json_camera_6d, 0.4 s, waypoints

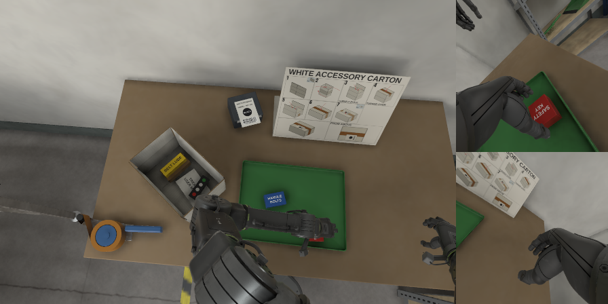R 576 237 802, 2 29 96, 39 -88 26, 41, tips 13 12 105, 18 67 105, 3 66 105, -10 66 103, -23 68 92. L 318 287 974, 0 33 94, -100 -2 1, 69, tips 12 2 105, 17 -80 106, 4 -81 105, -10 -81 102, -23 -79 90. Base. Camera 1066, 0 -32 -95
{"right": {"position": [0.576, 0.237, 0.802], "rotation": [-0.922, -0.365, 0.133, 0.388, -0.884, 0.260], "gripper": 0.041, "thumb": [0.013, 0.012, 0.105], "index": [0.018, 0.067, 0.105], "middle": [0.003, 0.066, 0.105], "ring": [-0.010, 0.066, 0.103], "little": [-0.023, 0.068, 0.092]}, "left": {"position": [0.318, 0.287, 0.974], "rotation": [-0.022, 0.945, -0.327, -1.000, -0.020, 0.009], "gripper": 0.069, "thumb": [0.012, 0.002, 0.105], "index": [0.017, -0.080, 0.106], "middle": [0.004, -0.081, 0.105], "ring": [-0.010, -0.081, 0.102], "little": [-0.023, -0.079, 0.090]}, "base": [0.000, 0.000, 0.000]}

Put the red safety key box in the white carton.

{"right": {"position": [0.576, 0.237, 0.802], "rotation": [-0.922, -0.365, 0.133, 0.388, -0.884, 0.260], "gripper": 0.042, "thumb": [0.013, 0.012, 0.105], "index": [0.018, 0.066, 0.105], "middle": [0.003, 0.066, 0.105], "ring": [-0.010, 0.066, 0.103], "little": [-0.023, 0.068, 0.092]}, "left": {"position": [0.317, 0.298, 1.003], "rotation": [-0.022, 0.945, -0.325, -1.000, -0.020, 0.010], "gripper": 0.069, "thumb": [0.012, 0.002, 0.105], "index": [0.017, -0.080, 0.106], "middle": [0.004, -0.081, 0.105], "ring": [-0.010, -0.081, 0.102], "little": [-0.023, -0.081, 0.090]}, "base": [0.000, 0.000, 0.000]}
